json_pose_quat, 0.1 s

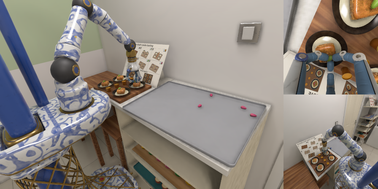R 495 110 51, 1 0 -100, -8 100 0, 10, tips 0 -15 133, 11 6 132, -10 5 133. Base. Camera -90 -699 460, 55 70 -46, 75 -65 -11
{"arm": {"position": [0.495, 0.110, 0.051], "rotation": [0.003, -0.040, 0.999, 0.002], "gripper": 0.010, "thumb": [0.000, -0.015, 0.133], "index": [0.011, 0.006, 0.132], "middle": [-0.010, 0.005, 0.133]}, "base": [0.000, 0.000, 0.000]}

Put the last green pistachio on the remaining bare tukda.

{"arm": {"gripper": 0.013, "thumb": [0.000, -0.017, 0.133], "index": [0.013, 0.007, 0.132], "middle": [-0.012, 0.006, 0.133]}}
